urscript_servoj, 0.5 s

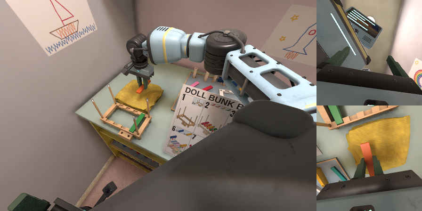R joints 113 25 -102 60 -84 80 -88, 633 -222 112, 0 0 -100, 85 53 0, 21. L joints 1 6 -28 126 164 -71 26, 224 92 306, 0 -20 98, 76 63 13, 110. Torso joints 441. Base. Head -30 50. Camera 161 -39 549, 56 -32 -76, -50 -87 0
servoj([1.9729, 0.4392, -1.7838, 1.0489, -1.4609, 1.3937, -1.5273]) # right
rq_move(206) # right
servoj([0.0119, 0.1032, -0.4818, 2.1995, 2.8582, -1.2475, 0.4623]) # left
rq_move(0) # left
set_torso([0.441])
set_base([0.000, 0.000, 0.0000])
set_head([-0.5250, 0.8710])

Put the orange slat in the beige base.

servoj([1.9744, 0.4408, -1.7840, 1.0552, -1.4624, 1.3922, -1.5226]) # right
rq_move(255) # right
servoj([0.0105, 0.1038, -0.4807, 2.2002, 2.8603, -1.2502, 0.4624]) # left
set_base([-0.004, -0.016, 0.1431])
